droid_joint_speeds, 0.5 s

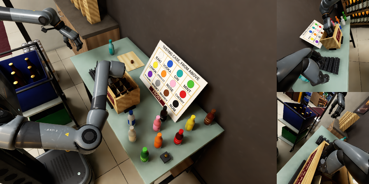R joints 54 44 -49 98 88 -67 -31, 568 -25 139, 0 0 -100, 8 100 0, 15, tips 17 29 124, 25 60 125, 6 61 125, -13 42 57. L joints 19 104 -19 123 114 -47 -20, 501 303 224, 0 0 -100, -67 75 0, 34, tips 17 -21 123, 26 -72 124, 6 -72 124, -13 -40 66. Torso joints 656. Base. Camera 314 -704 911, 35 53 -77, 83 -56 -1

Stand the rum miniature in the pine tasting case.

[0.07, 0.15, 0.14, -0.05, 0.14, -0.12, 0.00, 0.64, 0.000, -0.018, 0.000, 0.002, 0.025, -0.001, 0.000, 0.022, 0.000, 0.000, -0.003, 0.011, 0.00, -0.01, 0.00, 0.00, -0.01, 0.00, 0.01, 0.64, 0.000, 0.000, 0.000, 0.000, 0.000, 0.000, 0.000, 0.000, 0.000, 0.000, 0.000, 0.000, 0.000, 0.000, 0.000, 0.000]
